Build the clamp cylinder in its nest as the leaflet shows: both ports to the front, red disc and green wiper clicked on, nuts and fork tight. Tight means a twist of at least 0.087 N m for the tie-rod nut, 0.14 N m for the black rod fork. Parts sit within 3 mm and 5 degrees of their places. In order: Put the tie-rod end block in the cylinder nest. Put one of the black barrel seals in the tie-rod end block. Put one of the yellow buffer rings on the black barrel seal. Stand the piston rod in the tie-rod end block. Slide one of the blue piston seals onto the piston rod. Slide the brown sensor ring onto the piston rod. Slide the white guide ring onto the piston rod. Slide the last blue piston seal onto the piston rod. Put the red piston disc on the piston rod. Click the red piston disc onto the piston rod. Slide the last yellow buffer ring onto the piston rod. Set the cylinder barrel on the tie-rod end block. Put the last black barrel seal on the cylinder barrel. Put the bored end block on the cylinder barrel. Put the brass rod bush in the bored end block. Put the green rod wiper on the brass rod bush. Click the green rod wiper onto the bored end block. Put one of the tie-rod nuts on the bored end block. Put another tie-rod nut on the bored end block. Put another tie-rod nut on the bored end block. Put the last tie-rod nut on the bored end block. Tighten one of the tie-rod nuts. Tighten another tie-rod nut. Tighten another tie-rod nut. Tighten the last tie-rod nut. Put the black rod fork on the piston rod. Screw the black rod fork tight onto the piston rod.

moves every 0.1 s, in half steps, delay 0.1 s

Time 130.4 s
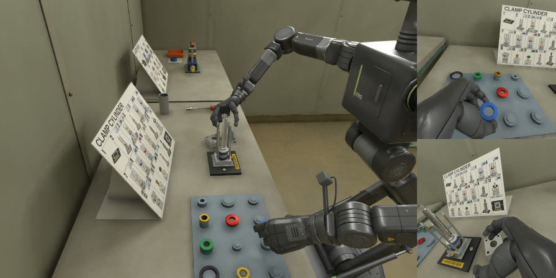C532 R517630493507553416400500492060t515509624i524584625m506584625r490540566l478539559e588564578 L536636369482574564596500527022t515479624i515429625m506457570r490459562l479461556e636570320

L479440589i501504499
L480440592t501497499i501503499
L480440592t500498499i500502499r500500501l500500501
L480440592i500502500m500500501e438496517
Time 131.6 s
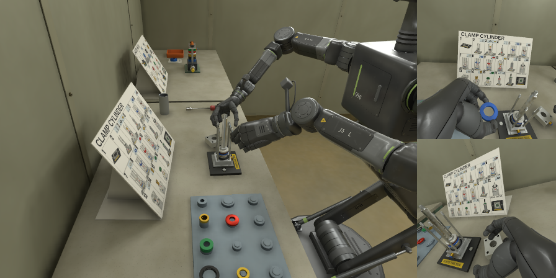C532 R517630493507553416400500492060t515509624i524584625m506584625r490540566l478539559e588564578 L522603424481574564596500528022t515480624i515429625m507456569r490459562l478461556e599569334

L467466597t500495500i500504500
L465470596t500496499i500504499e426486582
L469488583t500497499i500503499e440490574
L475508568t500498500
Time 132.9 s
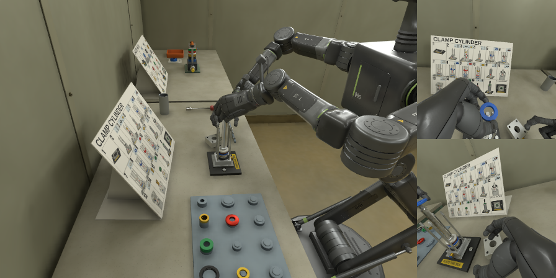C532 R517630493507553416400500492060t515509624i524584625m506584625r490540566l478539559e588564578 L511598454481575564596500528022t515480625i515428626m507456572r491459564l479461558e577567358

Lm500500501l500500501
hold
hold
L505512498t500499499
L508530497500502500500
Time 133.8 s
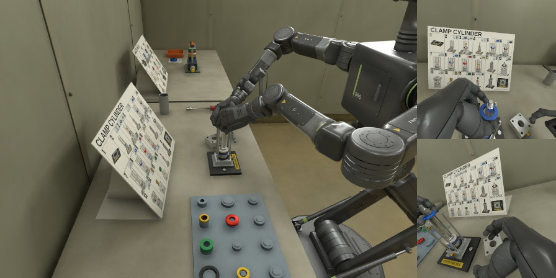C532 R517630493507553416400500492060t515509624i524584625m506584625r490540566l478539559e588564578 L512610453482575564596500527023t515480624i515429626m507456573r491459565l479461559e578574357

L503598499
L503588499
L503556497
L503520499
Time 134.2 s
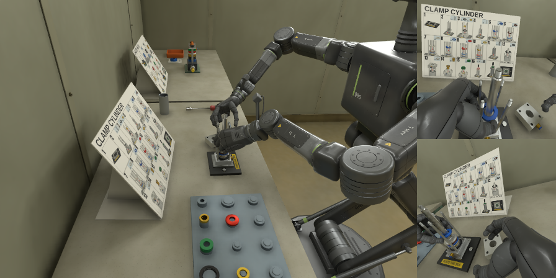C532 R517630493507553416400500492060t515509624i524584625m506584625r490540566l478539559e588564578 L512629453482574564596500527023t515480624i515429626m507456573r491459565l479461559e579585358

L503500499
hold
hold
L501502498
L501506498500498500500
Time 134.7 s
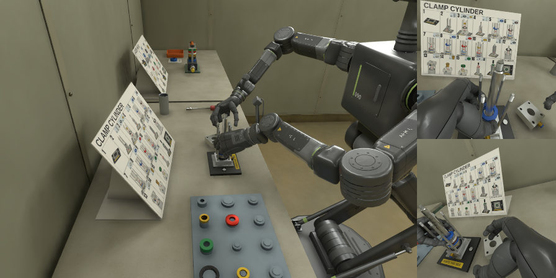C532 R517630493507553416400500492060t515509624i524584625m506584625r490540566l478539559e588564578 L512630453482574564596500527023t515480624i515428626m507456573r491459565l479461559e580587358

L501506498
L501504498
L503504499e497494501
L503504499e497494501
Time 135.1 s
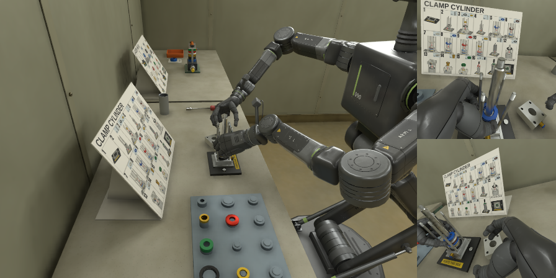C532 R517630493507553416400500492060t515509624i524584625m506584625r490540566l478539559e588564578 L512632453481574564596500528023t515480624i515429626m507456573r491459565l479461559e580588359

Le499498502
hold
hold
hold
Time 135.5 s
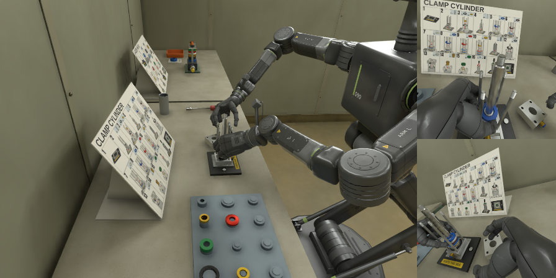C532 R517630493507553416400500492060t515509624i524584625m506584625r490540566l478539559e588564578 L512633453481574564596500528023t515480624i515429626m507456573r491459565l479461559e580588359

Lt500499500i500502499
Li500501500
Lt500501500i500499500
Lt500501500i500498500
Lt500502500i500498500
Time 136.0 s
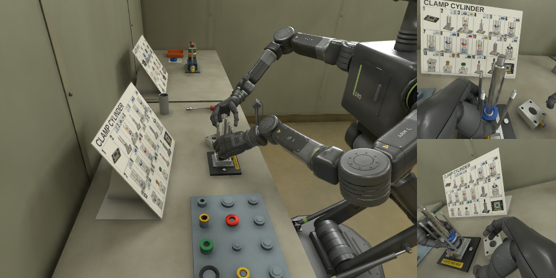C532 R517630493507553416400500492060t515509624i524584625m506584625r490540566l478539559e588564578 L512633453481574564596500528024t515480624i515428626m507456573r491459565l479461559e580588359

Lt500503500i500497500
Lt500507500i500492500
Lt500509500i500490499m500500501r500500501l500500501
Lt500506500i500493499
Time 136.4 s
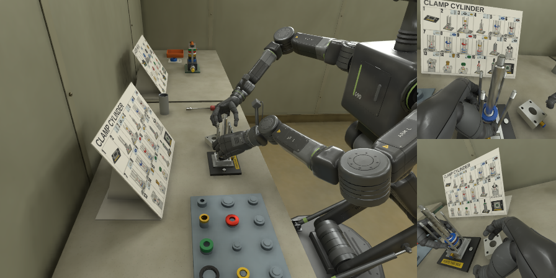C532 R517630493507553416400500492060t515509624i524584625m506584625r490540566l478539559e588564578 L512633453481574564596500528031t515485624i515422626m507456573r491459565l479461559e580588359

Lt500502500
hold
hold
L504486471
L505472441m500500501
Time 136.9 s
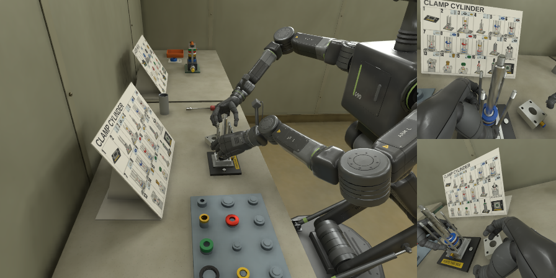C532 R517630493507553416400500492060t515509624i524584625m506584625r490540566l478539559e588564578 L512633453481574564596500528037t514489624i515417625m507456574r491459565l478461559e580588359

L508460416500500500500
L509462408i500501500e542458433
L509478404e548462433
L506498400
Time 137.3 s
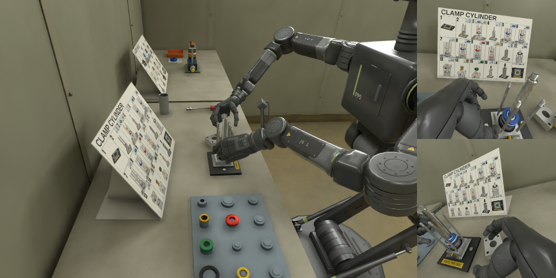C532 R517630493507553416400500492060t515509624i524584625m506584625r490540566l478539559e588564578 L513626436481574564596500528037t515489624i515418625m507456574r491459566l478461559e587582348

L505512396t501495500i501505500m500500499r500500499l500500499
L506514394t500498500i500502500m499500500r500500501l501500500
L507514397t500496500i500504500m500500499r499500500
L505516396t501500500i500500501m500500501r500500501l500500501e551474461
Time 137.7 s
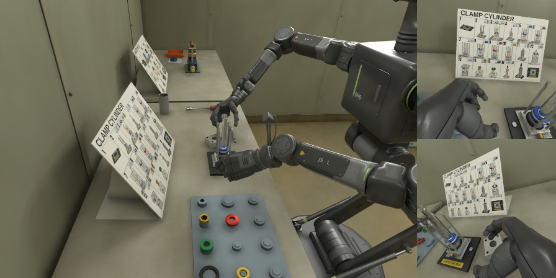C532 R517630493507553416400500492060t515509624i524584625m506584625r490540566l478539559e588564578 L514628416481574564596500528033t515486624i515421625m506456574r491459566l479461559e598578336

L505516398t500501500i500499500
L505514398500502500500t500501500i500499500
L506516398t499500500
L505518402t500499500i500501500m500500499
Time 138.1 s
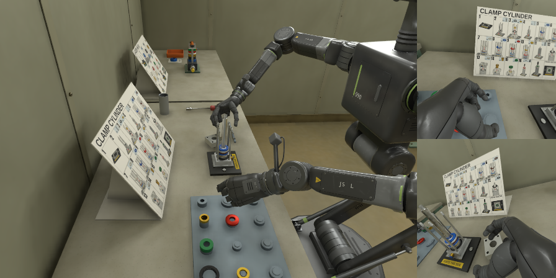C532 R517630493507553416400500492060t515509624i524584625m506584625r490540566l478539559e588564578 L515632395482574564596500527033t515486624i515421625m506456575r491459566l478461560e609573329

L504534424
L502546449
L502538475
L501516492
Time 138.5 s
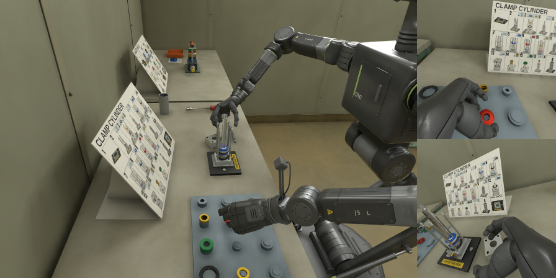C532 R517630493507553416400500492060t515509624i524584625m506584625r490540566l478539559e588564578 L516639381482574564596500527032t515486624i515422625m506456574r491459566l478461560e612570327

hold
hold
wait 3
L503498503
hold
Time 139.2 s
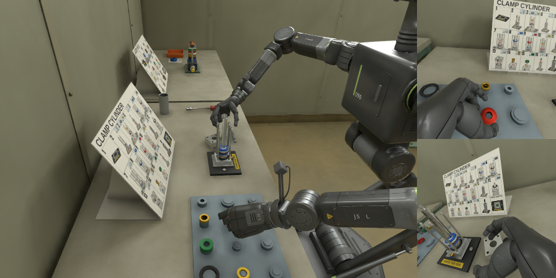C532 R517630493507553416400500492060t515509624i524584625m506584625r490540566l478539559e588564578 L516640380482574564596500527032t515486624i515422625m506456574r491459566l478461560e612570327

hold
hold
L500512500
L500524500500498500500
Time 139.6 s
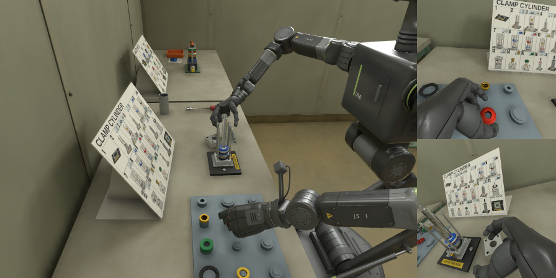C532 R517630493507553416400500492060t515509624i524584625m506584625r490540566l478539559e588564578 L516640381482574564596500527032t515486624i515422625m506456574r491459566l478461560e612571327

L502528501
L502522501
hold
hold
